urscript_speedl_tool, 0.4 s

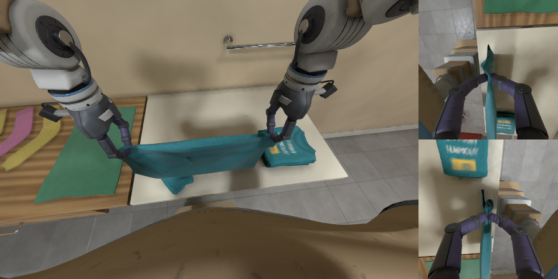R 170 310 215, 1 100 -9, 12 -9 -99, 0, tips 0 -10 144, 0 7 144. L -207 309 169, 1 100 -9, -12 9 99, 0, tips 0 9 144, 0 -7 144. Base. Head -7 57. Camera 1381, 0 84 54, 100 0 0

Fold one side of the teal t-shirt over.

speedl(in_tool([0.000, -0.083, 0.070, 0.04, 0.01, 0.00]), a=5) # right
rq_move(255) # right
set_thumb([0.000, 0.000, 0.000]) # right
set_index([0.000, 0.000, 0.000]) # right
speedl(in_tool([0.000, 0.083, 0.070, -0.04, 0.00, 0.00]), a=5) # left
rq_move(255) # left
set_thumb([0.000, 0.000, 0.000]) # left
set_index([0.000, 0.000, 0.000]) # left
set_base([0.000, 0.000, 0.000])
set_head([0.00, 0.00])
